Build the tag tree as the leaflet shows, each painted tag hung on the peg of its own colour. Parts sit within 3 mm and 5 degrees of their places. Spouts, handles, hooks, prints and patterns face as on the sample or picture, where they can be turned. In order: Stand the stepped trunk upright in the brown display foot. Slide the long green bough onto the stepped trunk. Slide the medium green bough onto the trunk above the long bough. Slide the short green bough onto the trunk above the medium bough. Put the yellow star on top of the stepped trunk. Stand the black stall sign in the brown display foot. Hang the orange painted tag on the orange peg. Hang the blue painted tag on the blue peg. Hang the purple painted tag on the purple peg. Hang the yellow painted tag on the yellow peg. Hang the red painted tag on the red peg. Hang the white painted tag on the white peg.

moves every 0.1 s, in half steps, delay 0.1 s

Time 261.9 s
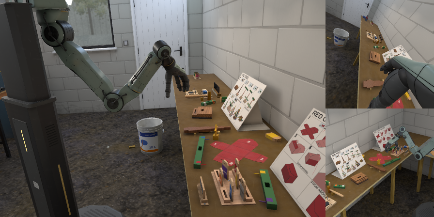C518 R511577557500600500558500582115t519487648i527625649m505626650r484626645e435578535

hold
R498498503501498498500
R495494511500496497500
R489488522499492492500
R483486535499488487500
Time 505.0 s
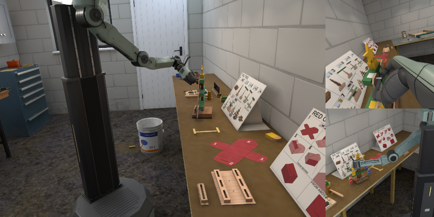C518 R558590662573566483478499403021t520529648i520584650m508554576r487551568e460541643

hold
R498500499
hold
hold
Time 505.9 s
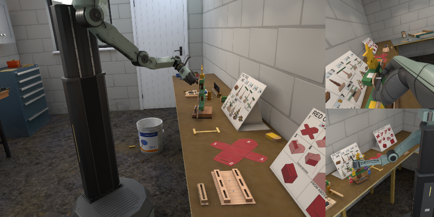C518 R558590661573566482477499403021t520529648i520584650m508554576r487551568e460541643

hold
Rt500499500i499501500
Rt500499500
Rt500497500i500503500
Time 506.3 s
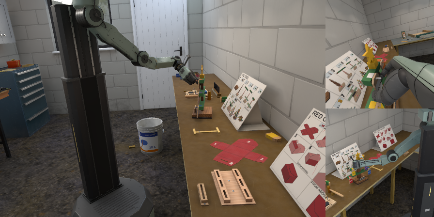C518 R558590661573566482477499403024t519527649i519586650m508554576r487551568e460541643

Rt500494500i500506500m500499504r500499503
Ri500505500m500499508r500498507
R500500500m500498509r500497508
Rm500500507r500498508
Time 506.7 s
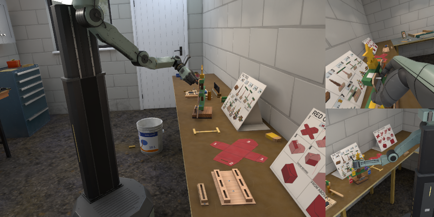C518 R558590661573566482477499403031t519522649i519591650m508553582r487550572e460541643

Rm500500506
Rr500500503
R492494501r500500502
R483486503
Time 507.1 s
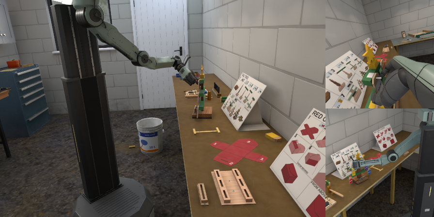C518 R558590661573566482477499403032t519521649i519592650m508552589r487548579e460541643

R471474506
R458466507501500498500
R449476506503496495500
R442490503507492493500
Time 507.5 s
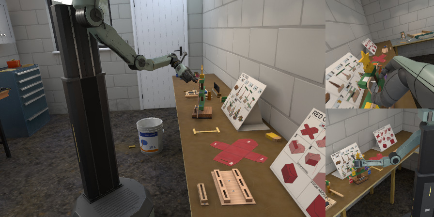C518 R551585663574565484478501402032t519521649i519592650m508552589r487548580e455546641

R440496499509492491500
R439500496509492491500
R439506496507492493500
R452508498505494493500
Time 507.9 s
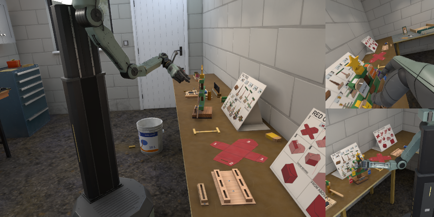C518 R538584663578562493485508401032t519521649i519592650m508552589r487548580e442558634

R470504498503496495500
R486502500
hold
hold
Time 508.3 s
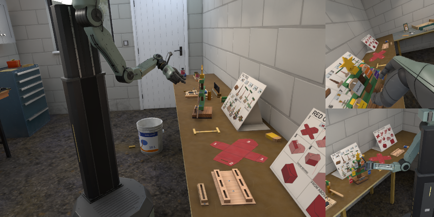C518 R532585663580560497488511401032t519521649i519592650m508552589r487548580e435564629

hold
R505498493499502502500t500501500i500499500
R509498484499502504500
R516502467499502509500
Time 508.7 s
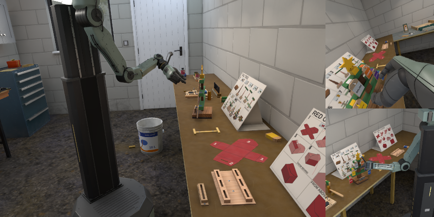C518 R532585663580560496487510401032t519521649i519592650m508552589r487548580e436563629

R520510451498502510500
R520526436496504512500
R516542428497504515500
R513554429497504515500
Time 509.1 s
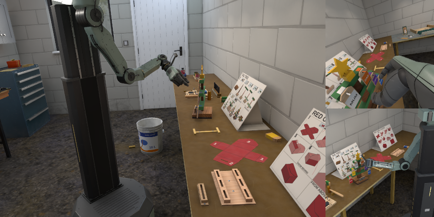C518 R536589650573567493484507402031t519522649i519591650m508552589r487548580e438564625

R511562432497504515500
R510568434498504513500
R512572438498504510500
R514574442498504510500
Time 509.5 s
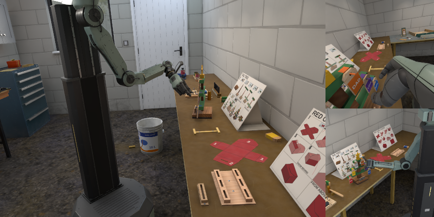C518 R539604635566575490481503402031t519522649i519591650m508552589r487548580e438567618

R514570446498502510500
R512560455499502509500
R513548465498502506500
R511532478499502504500
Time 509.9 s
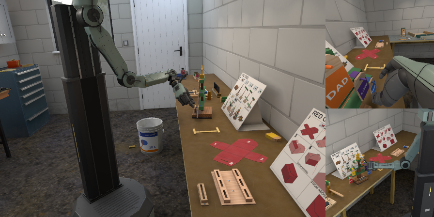C518 R542618624560579487479500402031t519522649i519591650m508552589r487548580e440567614

R505518486
R502508494
hold
hold
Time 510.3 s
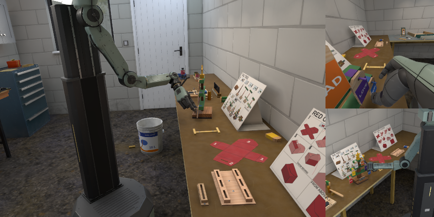C518 R543622621559580486478500402031t519522649i519591650m508552589r487548580e442567613

hold
hold
R506506499
R511514498
R518522495
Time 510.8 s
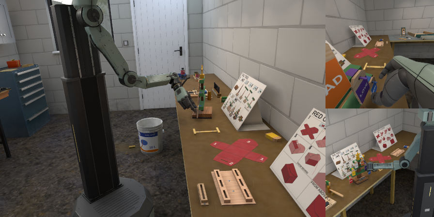C518 R544623621559580486478500402031t519522649i519591650m508552589r487548580e442566614

R521526495500498500500
R518522495
R511514495
R504506498
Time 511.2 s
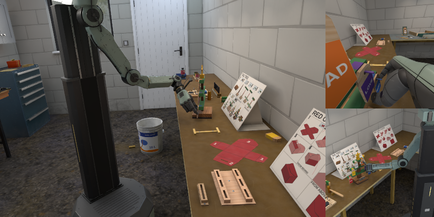C518 R548628621559580487479500402031t519522649i519591650m508552589r487548580e446564615

hold
hold
Rt500502500i500497500
Rt500505500i500494500
R500500500i500494500
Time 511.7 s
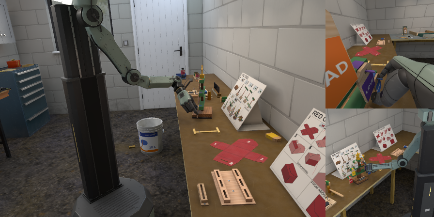C518 R548629620559580487479500402029t520523649i519590650m508552589r487548580e447564615

Rt500504500i500494500
R500500500t500504500i501494500
Rt500504500i501497500
Rt500504499i501495499
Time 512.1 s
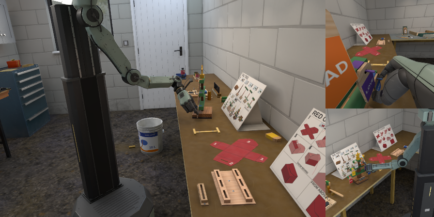C518 R548629620559580487479500402022t520527649i520584651m508552589r487548580e447564615

Rt500508498i501490497m500500497r500500497
Rt501512497i502486496m500500496r500500496
Ri501488497
Rt501513498i501488498m500500496r500500496
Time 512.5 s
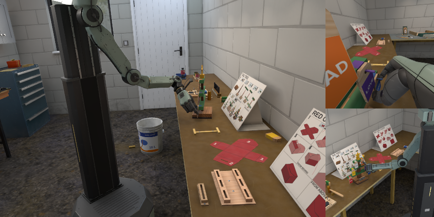C518 R548629620559580487479500402021t520527648i520582650m508552586r487548577e447564615

Rm500500496
Rm500500496r500500497
Rm500500496r500501497
hold
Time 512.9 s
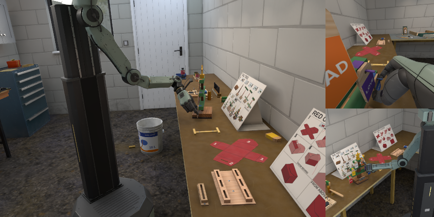C518 R548629620559580487479500402021t520528649i520582650m508552581r487548573e447564615

R500500500498500499500i502487497m500500496r500501497
hold
Rm500501497r500501497
R500500500498502499500
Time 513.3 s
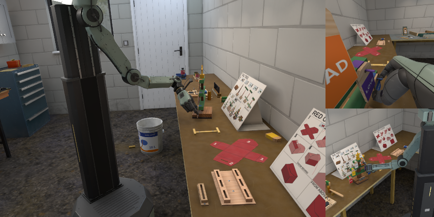C518 R548629621559579486479499402021t520527649i520582650m508552577r487549570e447564615

hold
Rm500501500r500502499
R500498497
R500498497498500499500
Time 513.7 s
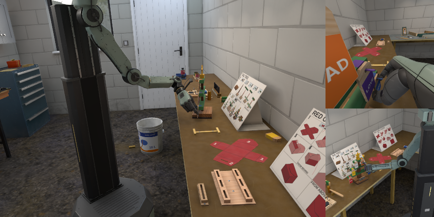C518 R548629621560579485478499402022t520527649i520582650m508554576r487551567e447563616

R498500499498502499500
R500500500498502499500
hold
R501500498498500499500
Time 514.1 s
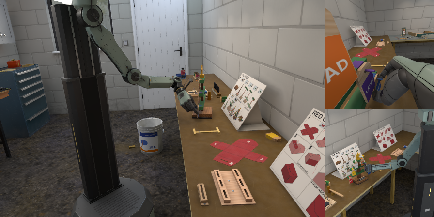C518 R548628620560578484477498403022t520527649i520582650m508554576r487552567e448563616

hold
hold
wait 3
R498500499
hold
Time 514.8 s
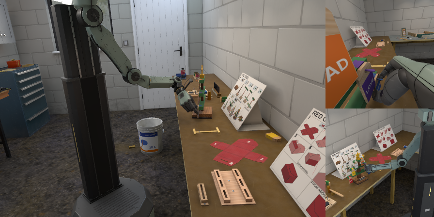C518 R548628620561578483477497403022t520527649i520582650m508554576r487552567e448563616

Rt502513497
hold
hold
R500502500
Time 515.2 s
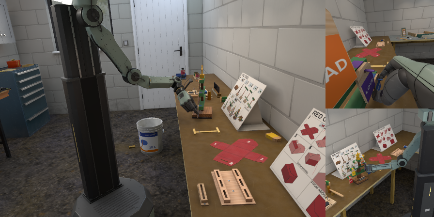C518 R548628620561578484477497403022t520528649i520582650m508554576r487552567e448563616

Rt501510498i501491498
Rt500503500i500497500
Rt500499500i500501500
hold
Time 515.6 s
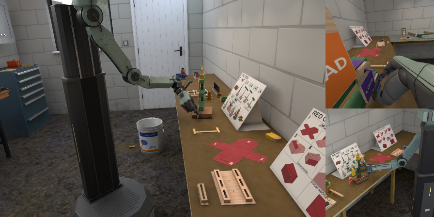C518 R548629620561578483477497403022t520527649i520583650m508554576r487552567e448563616

Rt500499500
Rt500499500i500501500
Rt500497500i500503500
Rt500493500i500508500m500499504r500498503
